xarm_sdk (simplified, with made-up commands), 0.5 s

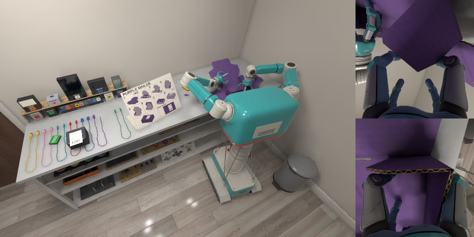R 420 -195 15, 0 1 -100, -79 61 1, 91, tips 0 -52 123, 53 0 123, 0 53 123, -52 0 123. L 543 -40 117, 40 -91 -11, 43 30 -85, 74, tips 0 44 123, 44 0 123, 0 -44 123, -44 0 123. Base. Camera -615 736 973, 66 -19 -73, -28 -96 0
right.set_servo_cartesian([419.6, -195.3, 14.8, 179.4, 0.5, -128.0])
right.set_gripper_position(612)
right.move_thumb(0.0, -51.7, 123.3)
right.move_index(52.8, 0.0, 123.0)
right.move_middle(0.0, 52.5, 123.0)
right.move_ring(-51.8, 0.0, 123.5)
left.set_servo_cartesian([543.4, -40.1, 117.2, -97.6, 30.9, -160.3])
left.set_gripper_position(499)
left.move_thumb(0.0, 43.7, 122.9)
left.move_index(43.8, 0.0, 123.2)
left.move_middle(0.0, -43.7, 122.8)
left.move_ring(-43.5, 0.0, 122.9)
base.move(0.0, 0.0, 0.0)

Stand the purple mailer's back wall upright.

right.set_servo_cartesian([419.9, -196.6, 3.3, 178.3, -1.9, -128.1])
right.set_gripper_position(611)
right.move_thumb(0.0, -52.6, 123.5)
right.move_index(52.1, 0.0, 123.1)
right.move_middle(0.0, 51.4, 123.2)
right.move_ring(-53.1, 0.0, 124.7)
left.set_servo_cartesian([504.4, -44.5, 119.2, -98.3, 37.0, -165.3])
left.move_thumb(0.0, 44.0, 122.9)
left.move_index(43.7, 0.0, 123.3)
left.move_middle(0.0, -44.0, 122.9)
left.move_ring(-44.2, 0.0, 123.3)
